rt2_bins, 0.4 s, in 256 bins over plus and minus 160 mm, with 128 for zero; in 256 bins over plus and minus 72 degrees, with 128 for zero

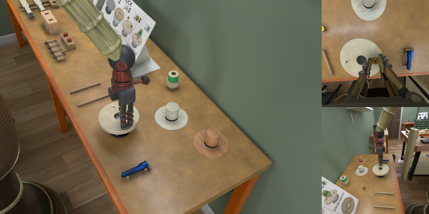R 542 -280 946, 0 0 -100, -7 -100 0, 22. Camera 208 -961 1790, 41 57 -71, 84 -54 5

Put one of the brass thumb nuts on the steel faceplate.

0 128 128 128 128 129 116 193
